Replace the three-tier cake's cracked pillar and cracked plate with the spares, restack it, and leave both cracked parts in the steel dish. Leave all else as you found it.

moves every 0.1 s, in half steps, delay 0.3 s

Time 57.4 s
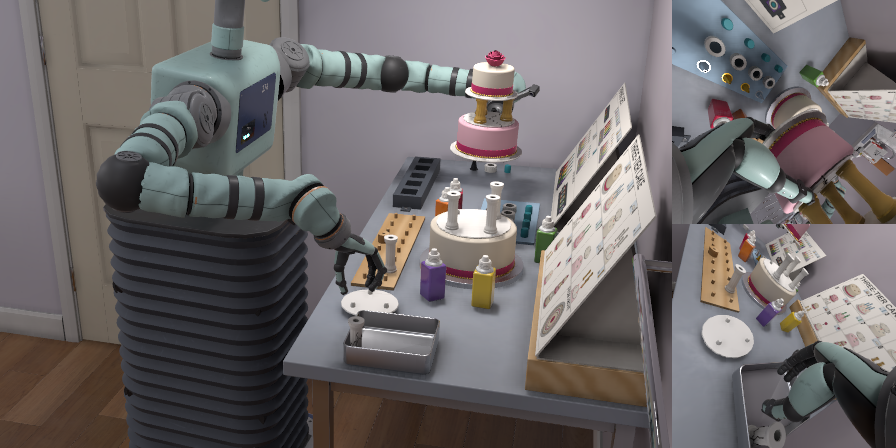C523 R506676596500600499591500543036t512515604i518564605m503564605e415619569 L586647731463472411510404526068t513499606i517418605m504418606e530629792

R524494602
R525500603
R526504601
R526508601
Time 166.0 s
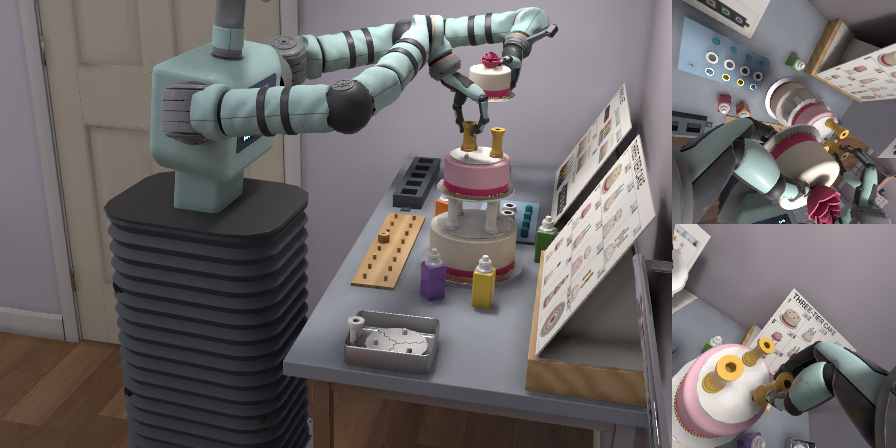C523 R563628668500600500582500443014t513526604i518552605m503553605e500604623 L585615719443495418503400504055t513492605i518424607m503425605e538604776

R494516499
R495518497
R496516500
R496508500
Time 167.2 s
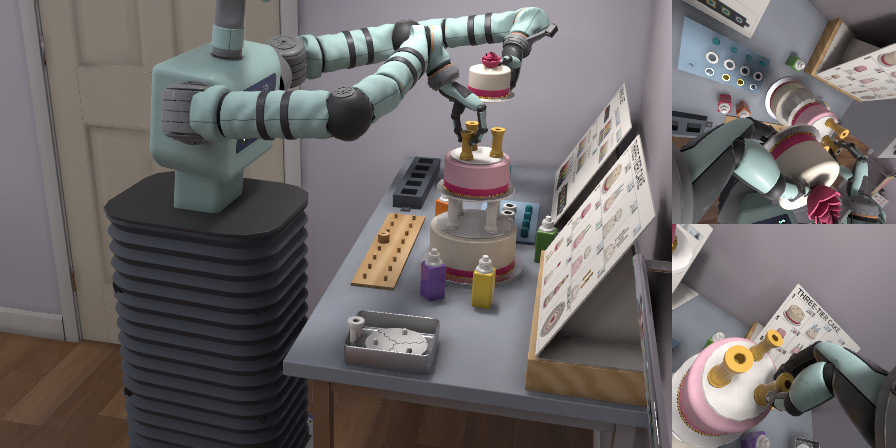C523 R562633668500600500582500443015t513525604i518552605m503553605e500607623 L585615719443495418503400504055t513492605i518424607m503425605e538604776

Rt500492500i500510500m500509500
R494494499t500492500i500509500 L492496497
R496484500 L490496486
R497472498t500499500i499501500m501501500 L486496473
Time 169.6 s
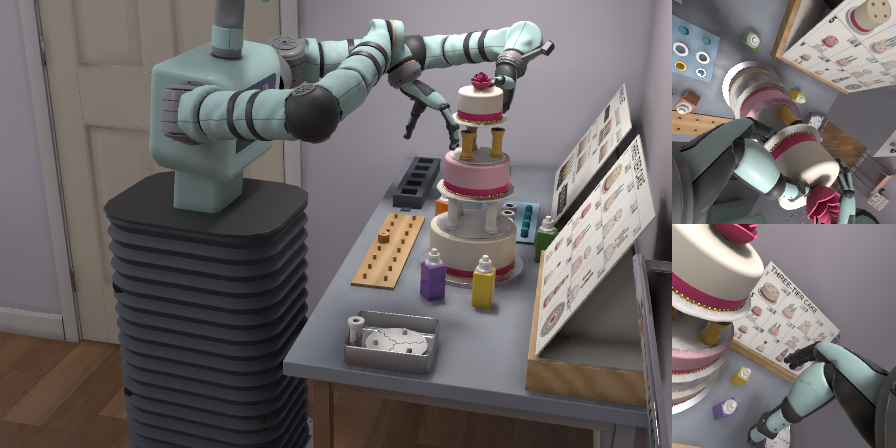C523 R541627647500600500582500443081t513489603i518589604m504589605e486600597 L574617681441495419501400506055t513492605i518424607m503425605e541610763

L497500501
L498506499
L497510498
L496512500
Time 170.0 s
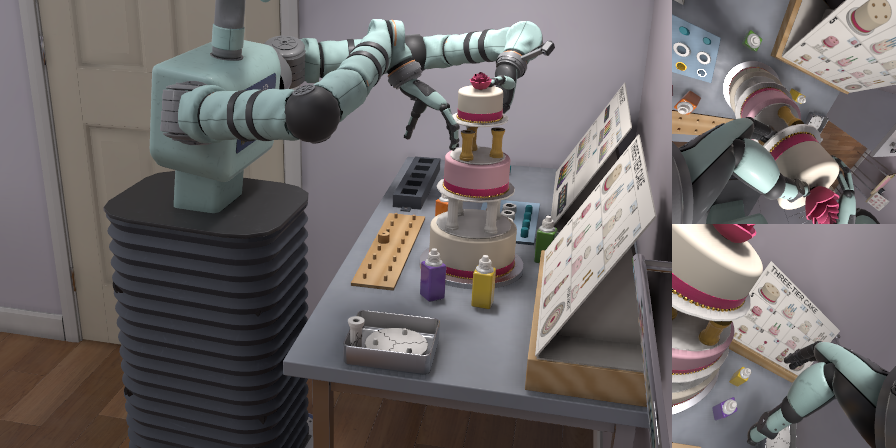C523 R541627647500600500582500443081t513489603i518589604m504589605e486600597 L574617681441495419501400506055t512492605i518425607m503425605e541610763

L494510501
L494508501
L496504500
hold
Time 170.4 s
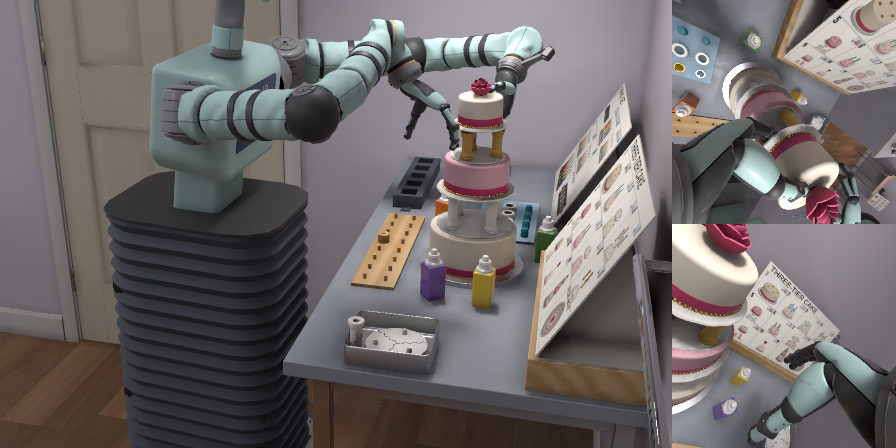C523 R541627647500600500582500443081t513489603i518589604m504589605e486600597 L574621681441495419502400506055t512492605i518425607m503425605e541612763

hold
Lt501479497i500511500m500511499
L497496501t500493500i500504500m500504500
Lt500501500i500499500m500499500
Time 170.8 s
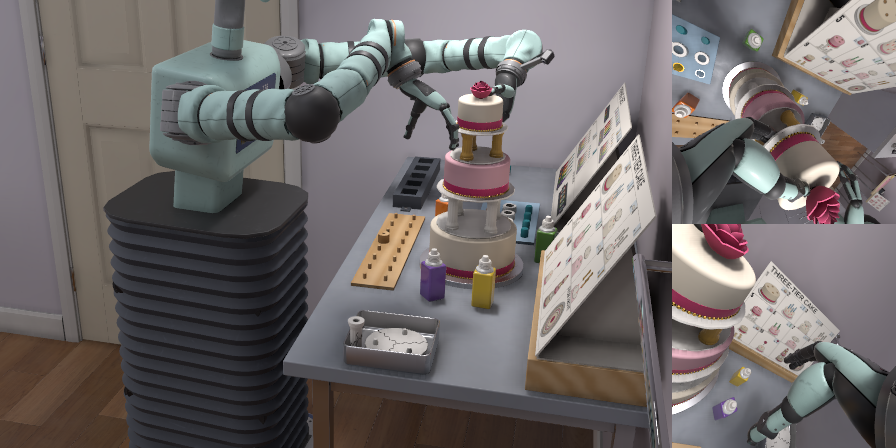C523 R541627647500600500582500443081t513489603i518589604m504589605e486600597 L574622681441494419502400506055t512492605i518425607m503425605e541613763

Lt500501500i500499500m500499500
Lt500502500i500498501m500498500
Lt500502500i500498501m500498500
L496496500t500507500i500495500m500495500
L497496501t500514499i500493498m500492500
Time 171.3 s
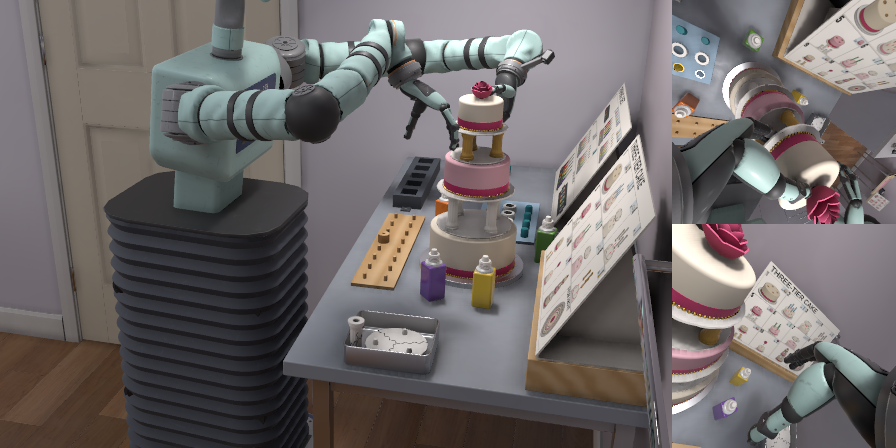C523 R541627647500600500582500443081t513489603i518589604m504589605e486600597 L574622681441494419502400506059t513494605i518422606m503423605e541613763

L501496510i500491497m500494500
L509496520t500507499i500491497
L518496532t500501500i500496499
L524498541502500501500t500502500m500497500
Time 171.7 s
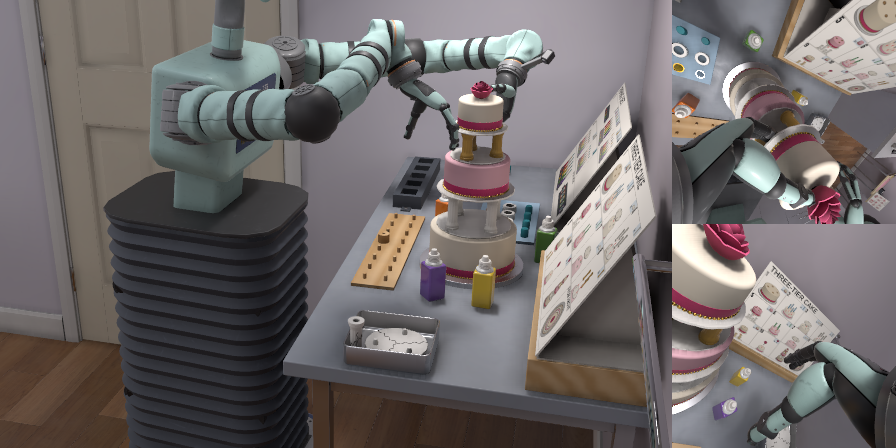C523 R541627647500600500582500443081t513489603i518589604m504589605e486600597 L575622681441494419502400506075t513504605i518415606m503417606e541613763

L533498553t500503499i500502501m500495500
L539498562
L536498560
L528500550
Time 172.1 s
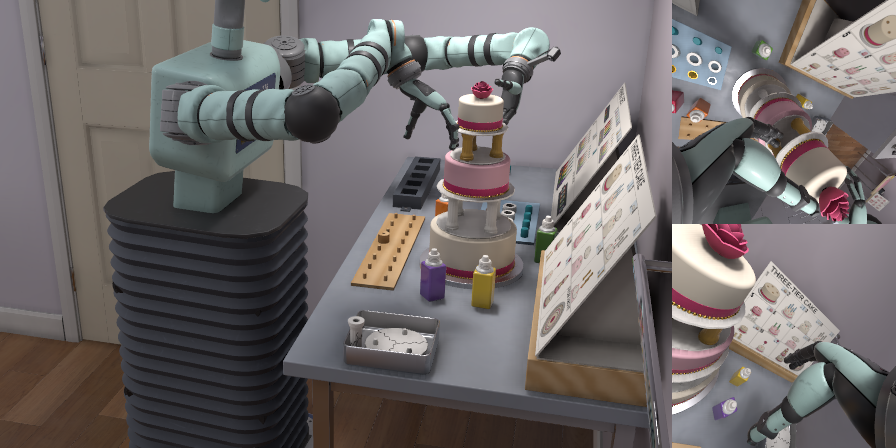C523 R541627647500600500582500443081t513489603i518589604m504589605e486600597 L580622689442494419502400505081t513508604i518410604m503414606e541611763

L514496530e498488405
L501490510e495492429
hold
hold
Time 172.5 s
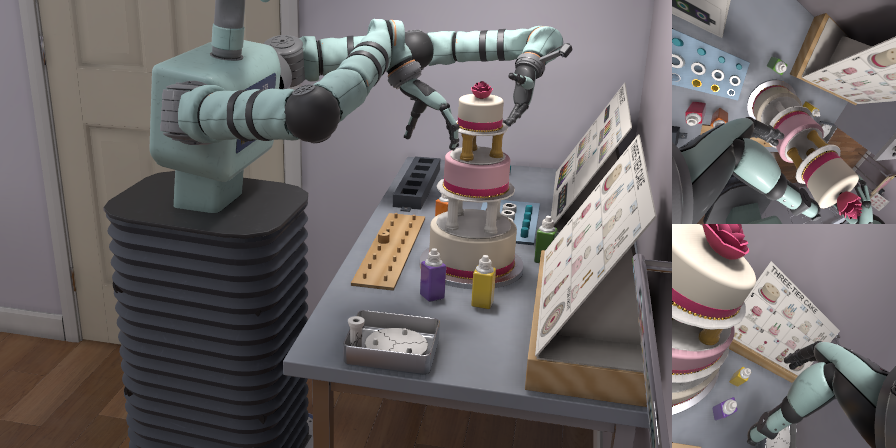C523 R541627647500600500582500443081t513489603i518589604m504589605e486600597 L589622702442494419502400505081t513510603i518411604m503410606e541607756

hold
hold
Le497502489
L491498499
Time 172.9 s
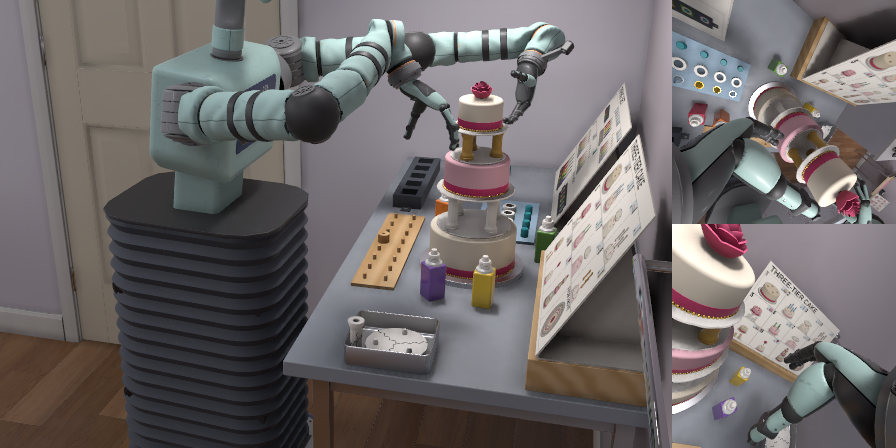C523 R541627647500600500582500443081t513489603i518589604m504589605e486600597 L590621702442494419502400505081t513510603i518411604m503410606e541606747

hold
hold
hold
hold
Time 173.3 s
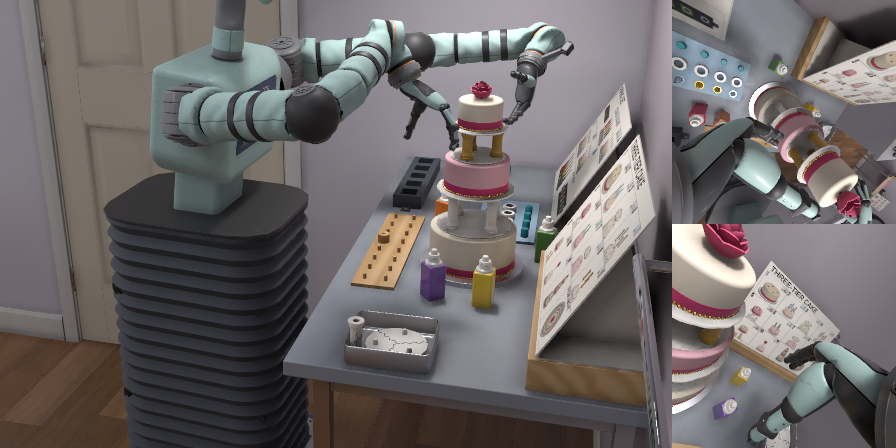C523 R541627647500600500582500443081t513489603i518589604m504589605e486600597 L590622702442494419502400505081t513510603i518411604m503410606e541606746

hold
hold
hold
hold
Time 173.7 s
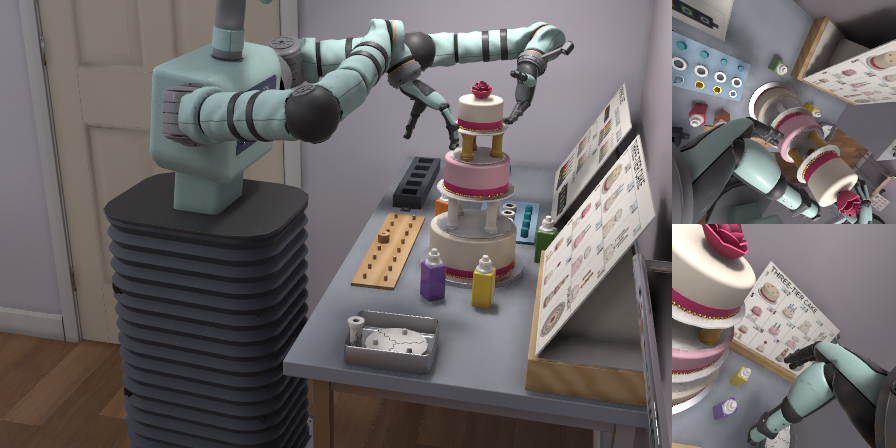C523 R541627647500600500582500443081t513489603i518589604m504589605e486600597 L590621702442494419502400505081t513510603i518411604m503410606e541606746

hold
hold
hold
hold
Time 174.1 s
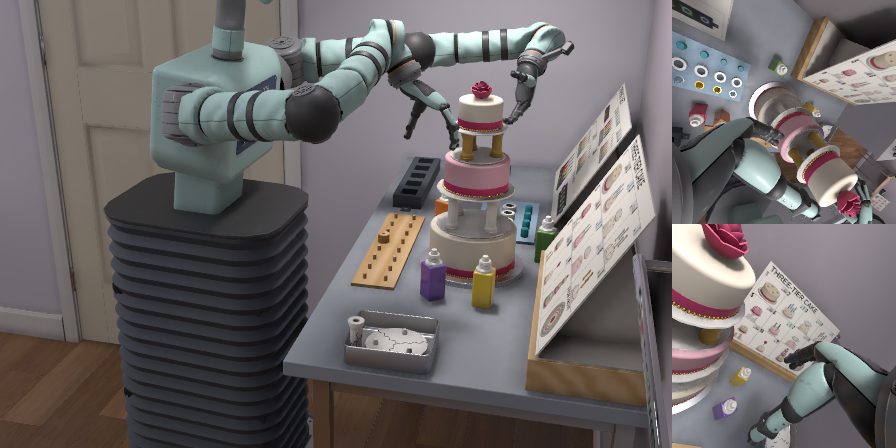C523 R541627647500600500582500443081t513489603i518589604m504589605e486600597 L590622702442494419502400505081t513510603i518411604m503410606e541606746

done
